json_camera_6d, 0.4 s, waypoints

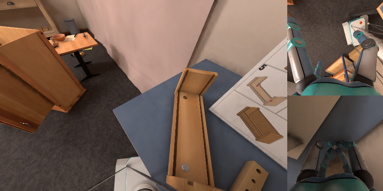R 598 90 278, 2 57 82, 85 -44 29, 9, tips 0 -12 123, 11 0 122, 0 11 122, -12 0 123. L -355 -29 154, 0 60 80, 87 -40 30, 112, tips 0 63 123, 96 0 109, 0 -63 124, -95 0 109. Base. Head -5 52. Camera 309, 0 -62 -79
{"right": {"position": [0.598, 0.090, 0.278], "rotation": [-0.526, -0.694, 0.492, 0.850, -0.440, 0.289], "gripper": 0.009, "thumb": [0.000, -0.012, 0.123], "index": [0.011, 0.000, 0.122], "middle": [0.000, 0.011, 0.122], "ring": [-0.012, 0.000, 0.123]}, "left": {"position": [-0.355, -0.029, 0.154], "rotation": [-0.498, -0.695, 0.518, 0.867, -0.400, 0.296], "gripper": 0.112, "thumb": [0.000, 0.063, 0.123], "index": [0.096, 0.000, 0.109], "middle": [0.000, -0.063, 0.124], "ring": [-0.095, 0.000, 0.109]}, "base": [0.000, 0.000, 0.000], "head": [-0.089, 0.907]}

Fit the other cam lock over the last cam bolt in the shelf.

{"right": {"position": [0.587, 0.051, 0.235], "rotation": [-0.123, -0.791, 0.599, 0.992, -0.117, 0.049], "gripper": 0.000, "thumb": [0.000, -0.006, 0.120], "index": [0.003, 0.000, 0.118], "middle": [0.000, 0.002, 0.118], "ring": [-0.002, 0.000, 0.118]}, "left": {"position": [-0.355, -0.029, 0.154], "rotation": [-0.498, -0.695, 0.518, 0.867, -0.400, 0.296], "gripper": 0.113, "thumb": [0.000, 0.063, 0.123], "index": [0.096, 0.000, 0.109], "middle": [0.000, -0.064, 0.124], "ring": [-0.097, 0.000, 0.108]}, "base": [0.000, 0.000, 0.000], "head": [-0.091, 0.908]}
